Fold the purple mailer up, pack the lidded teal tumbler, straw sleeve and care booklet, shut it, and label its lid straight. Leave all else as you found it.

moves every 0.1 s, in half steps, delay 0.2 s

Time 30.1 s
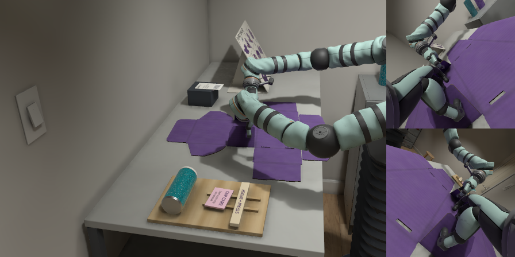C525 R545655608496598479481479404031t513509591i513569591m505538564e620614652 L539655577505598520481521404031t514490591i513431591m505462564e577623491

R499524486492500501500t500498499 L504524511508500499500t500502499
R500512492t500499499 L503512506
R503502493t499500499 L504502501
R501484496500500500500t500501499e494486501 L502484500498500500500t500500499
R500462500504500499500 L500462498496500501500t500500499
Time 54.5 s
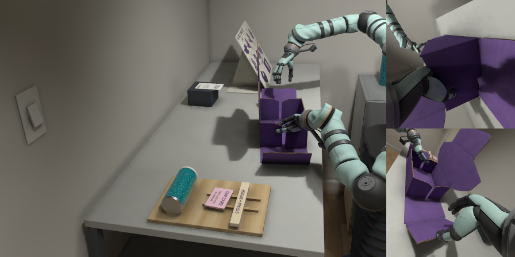C525 R583635654499598481415489449052t512507604i517571605m503572606e674583678 L560648559419554524477507403000t509464603i517454605m503454606e597642457

R511542539488540492500 Lt506470482i499520489m501514492
R508556519488532492500
R504564501489524494500
R501560482487514498500
R498550466486506501500
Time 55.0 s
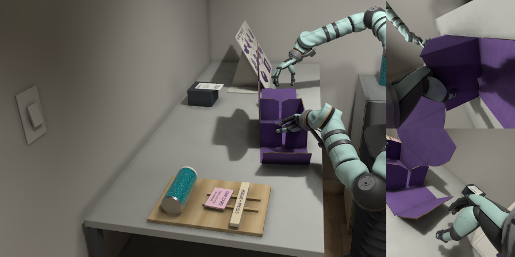C525 R586645667497595469401493489052t512507604i517571605m503572606e679582678 L560648559419554523477507403000t509463603i518454605m503454606e597642457

R495538454486500501500e486528503
R495526450486500503500
R496512458490500502500
R498504470494500501500
R499500484496500501500
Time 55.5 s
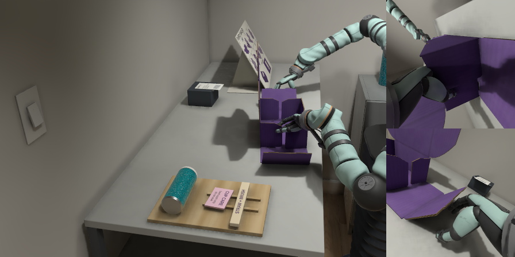C525 R585659658495590457400492497052t512507604i517571605m503572606e676590679 L560648559419554523477507403000t509463603i518455605m503454606e598642457

hold
hold
R506498487
R509500474500502500500
R505500471
